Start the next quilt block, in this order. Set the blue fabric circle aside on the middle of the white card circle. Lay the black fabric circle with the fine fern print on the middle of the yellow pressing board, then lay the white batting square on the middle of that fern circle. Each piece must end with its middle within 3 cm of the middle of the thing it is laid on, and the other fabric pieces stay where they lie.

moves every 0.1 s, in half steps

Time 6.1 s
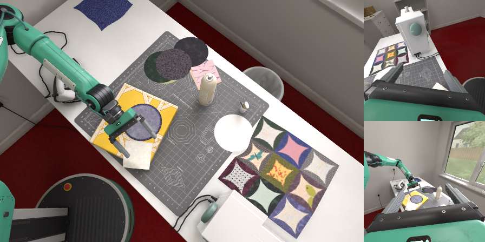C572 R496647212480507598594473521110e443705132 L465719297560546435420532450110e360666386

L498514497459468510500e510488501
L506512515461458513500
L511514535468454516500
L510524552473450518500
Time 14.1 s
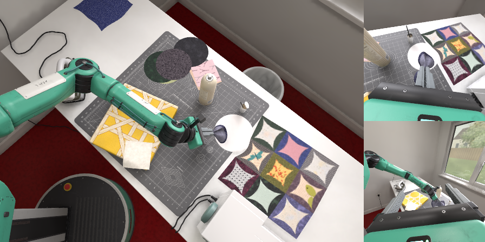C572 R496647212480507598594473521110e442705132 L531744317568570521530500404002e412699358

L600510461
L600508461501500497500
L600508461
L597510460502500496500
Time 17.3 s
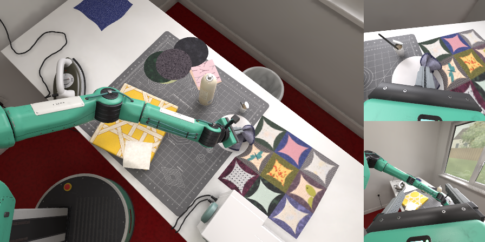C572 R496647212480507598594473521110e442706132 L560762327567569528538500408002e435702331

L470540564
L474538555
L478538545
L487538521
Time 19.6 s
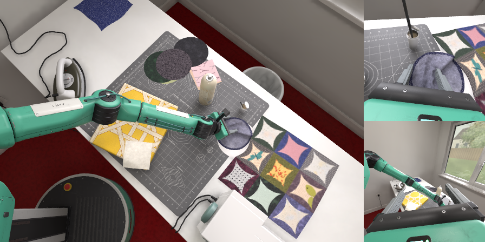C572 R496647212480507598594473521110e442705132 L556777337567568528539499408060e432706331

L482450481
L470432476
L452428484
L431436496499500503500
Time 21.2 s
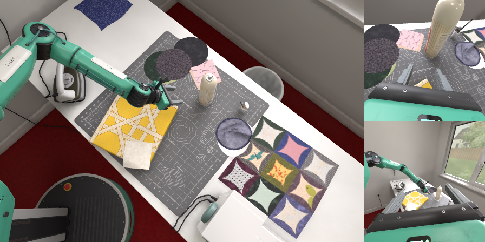C572 R496647212480507598594473521110e442705132 L494754365564571531544500410060e379681381

L481518606500496500500
L491520607
L497522606502498499500
L499520605
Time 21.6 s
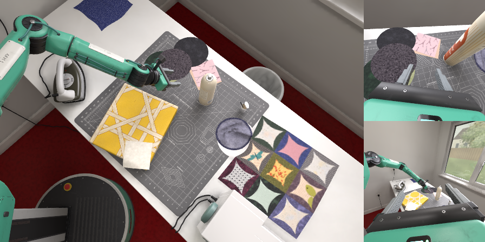C572 R496647212480507598594473521110e442705132 L492758389563570532546500411060e375676383

L499520598502496499500
L500518588
L500512564
L500504539
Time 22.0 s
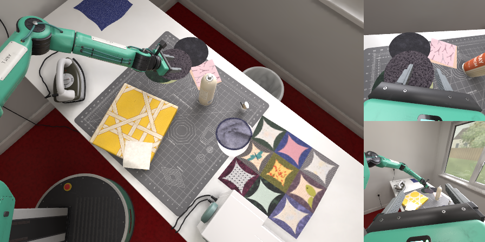C572 R496647212480507598594473521110e442705132 L493763408563570534547500412060e377677382

L497500515
hold
hold
hold
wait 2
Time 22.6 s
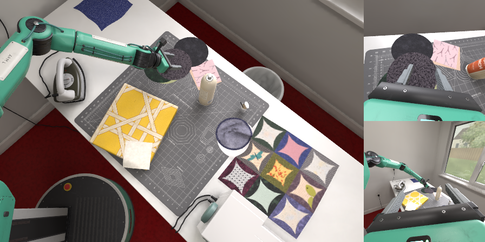C572 R496647212480507598594473521110e442705132 L493763410563570534547500412060e378677382

L500498496
L499496494
hold
L498496497
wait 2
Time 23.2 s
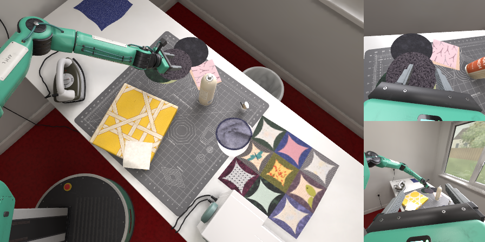C572 R496647212480507598594473521110e442705132 L493763409563570534547500412060e378677382

L498494485
L498490469499504498504
L495484443499508498500
L493478421500512500505
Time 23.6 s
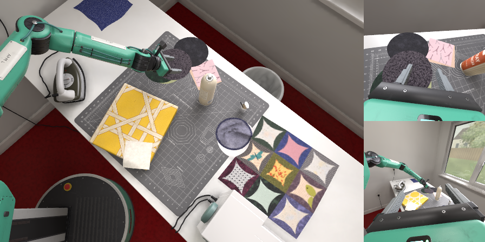C572 R496647212480507598594473521110e442705132 L493762403564570532545500410064e376676383

L492474403501514502500
L494474395501514502505
L496474389498516501500
L498474390498516501506
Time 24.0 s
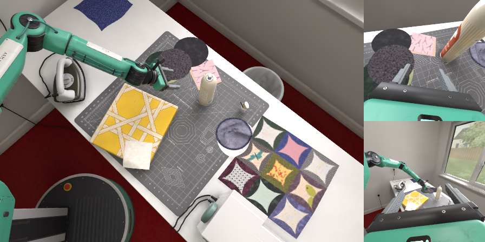C572 R496647212480507598594473521110e442705132 L492757381567570525535500406074e374674384

L504476391498518501500
L513482391498518501505
L526488393500518500500
L537494393500518500500
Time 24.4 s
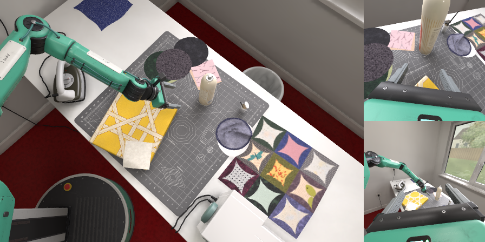C572 R496647212480507598594473521110e442705132 L495753358569571516522500403085e377677382

L548500400500518500500
L559506406502516499500
L568512414502516499500
L572516421502516499500e567558452
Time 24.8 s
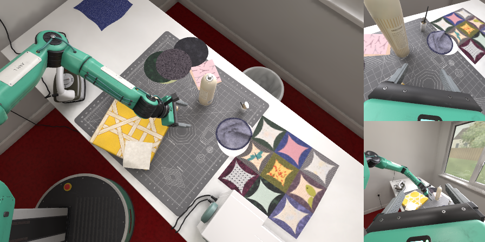C572 R496647212480507598594473521110e442705132 L507755338570571508510501401085e389688375

L579518429501516497500
L581522432501514497500
L583522436501514497500
L581522437502514499500
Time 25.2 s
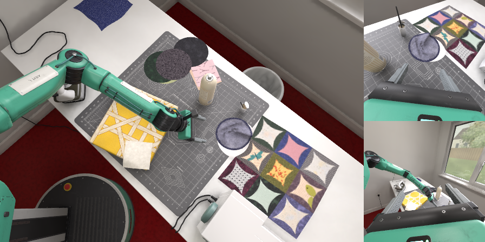C572 R496647212480507598594473521110e443705132 L525760323571570500499501400085e405698364

L577520441502512499500
L568518446501512497500
L549512460499508498500
L528506477500504500500
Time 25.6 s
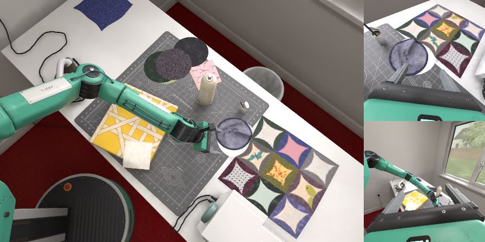C572 R496647212480507598594473521110e443706132 L540764312572570494491502400085e418701352

L510502490
hold
hold
hold
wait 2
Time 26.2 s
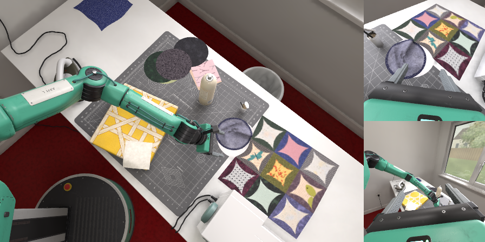C572 R496647212480507598594473521110e442706132 L542765311571570494490502401085e420701350

L498498501
hold
L498498501
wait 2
L504504500
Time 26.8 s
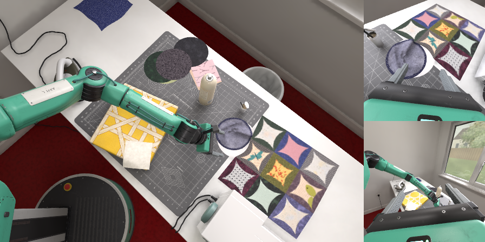C572 R496647212480507598594473521110e442706132 L542765311571570494490502401085e420701351

L514514501
L528528500
L536538502
L531538501
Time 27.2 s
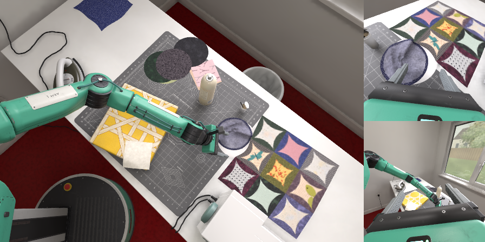C572 R496647212480507598594473521110e443706132 L549772312571570494490502401085e424702345

L521532500
L509526499
L502520499
L499512498
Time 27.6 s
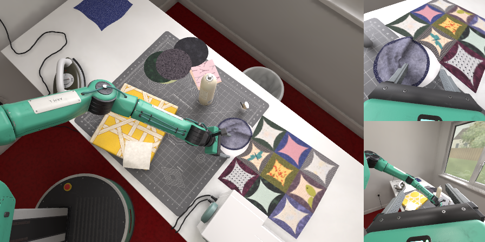C572 R496647212480507598594473521110e442706132 L551777312572569494490502401085e428704339

hold
hold
hold
hold
L498504504503500501491
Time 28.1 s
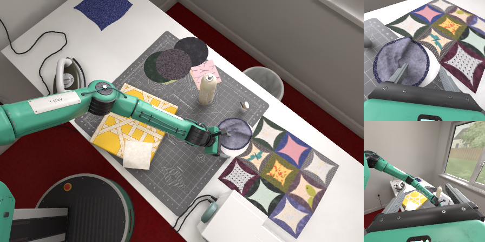C572 R496647212480507598594473521110e442706132 L551778312572569494490502401085e428704339

L498502508503502501483
L497502511
L496502514500500500490
L498502513
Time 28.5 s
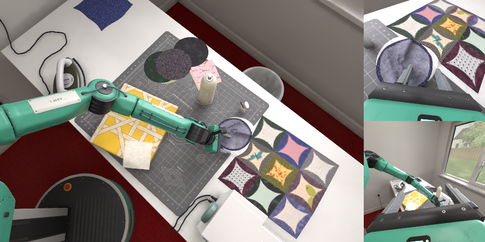C572 R496647212480507598594473521110e442706132 L551778314572569493489502401059e428703339

L498502513501498502491
L498502513
L497502511
hold
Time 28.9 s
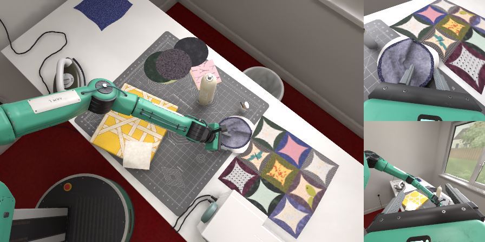C572 R496647212480507598594473521110e442706132 L552778316572569494490502401051e428703340

hold
hold
L494490501
L492476502498500501504
L489450502
